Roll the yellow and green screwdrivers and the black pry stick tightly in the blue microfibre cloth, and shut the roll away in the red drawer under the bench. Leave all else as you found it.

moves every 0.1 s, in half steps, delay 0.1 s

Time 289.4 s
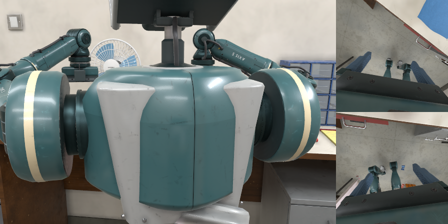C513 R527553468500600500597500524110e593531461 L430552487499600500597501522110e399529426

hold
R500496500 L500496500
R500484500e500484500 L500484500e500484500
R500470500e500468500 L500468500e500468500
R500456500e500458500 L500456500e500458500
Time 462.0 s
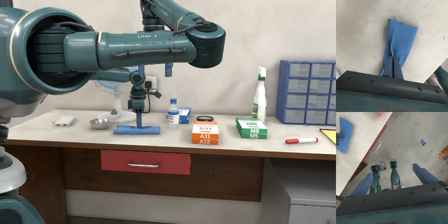C513 R490524475500600500574500433110e522503416 L469590553500600500506500400002e393526550

hold
hold
hold
hold
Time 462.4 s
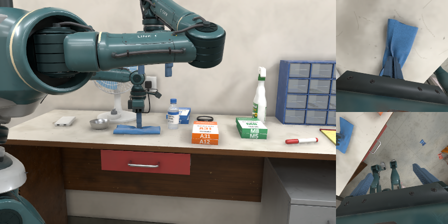C513 R490524475500600500574500433110e522503416 L469590553500600500506500400002e393526550

L501502488
L501500478
L501490476
L502478482e501482504
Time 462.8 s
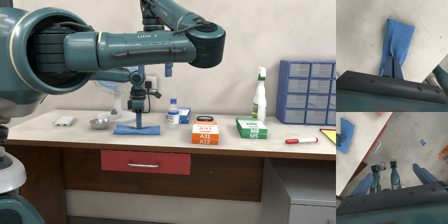C513 R490524475500600500574500433110e522503416 L469589550500600500506500400002e393527550

L501466486e501478506
L500460490
L502460492
L501464496
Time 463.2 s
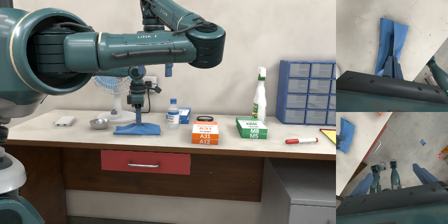C513 R490524475500600500574500433110e522503416 L469583547500600500506500400002e393523551

L501480496
L500494500
hold
hold
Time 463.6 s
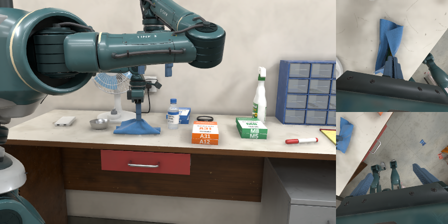C513 R490524475500600500574500433110e522503416 L469578547500600500506500400002e393521552

hold
L500500500
L500498500
hold
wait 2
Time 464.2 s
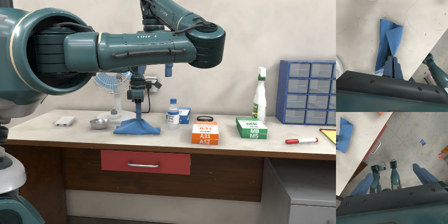C513 R490524475500600500574500433110e522503416 L469578547500600500506500400002e393521552

hold
hold
L499498516496500501490
L497496530492500500500
L498498538490500500500
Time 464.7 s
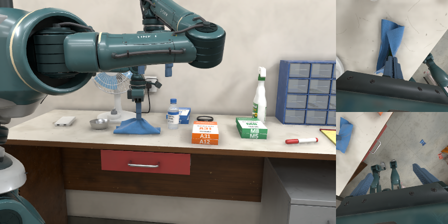C513 R490524475500600500574500433110e522503416 L469578549500600498506498400002e393521552

L498502538492500498500
L498508538492500498500
L499516534490500500500
L499522531490500500500
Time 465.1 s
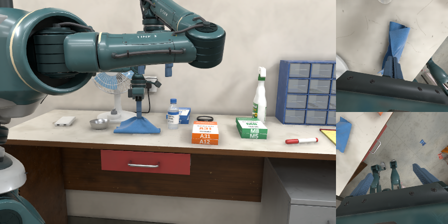C513 R490524475500600500574500433110e522503416 L468579557501600491506491401002e393521552

L499526524492500500500
L498528518492500498500
L499526514492500498500
L500526510492500500500
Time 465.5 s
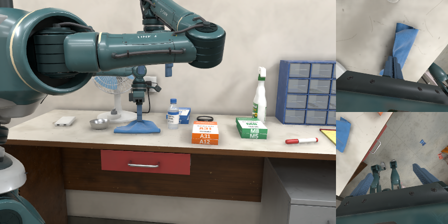C513 R490524475500600500574500433110e522503416 L468584562501599484506484402002e395524550

L501522506492500500534
L499514504
hold
hold
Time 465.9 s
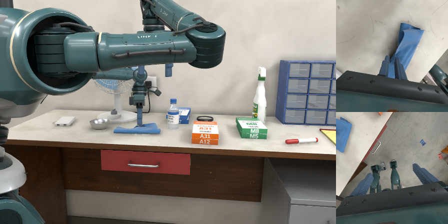C513 R490524475500600500574500433110e522503416 L468588563501598479505479402020e397526548

hold
hold
L500496500
L500482500504500501500
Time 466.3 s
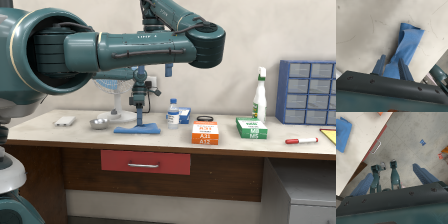C513 R490524475500600500574500433110e522503416 L468588563501598479505479402036e397526548

L500468498508500500500
L500464492512500501500
L500468482516500501500
L503482466516500501500e486482509
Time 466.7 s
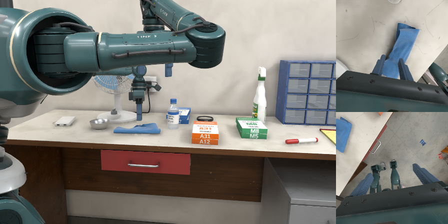C513 R490524475500600500574500433110e522503416 L468582562501599486506486401036e395524550

L503494458516500500500
L503502458514500501500
L501502467512500501500
L502500482
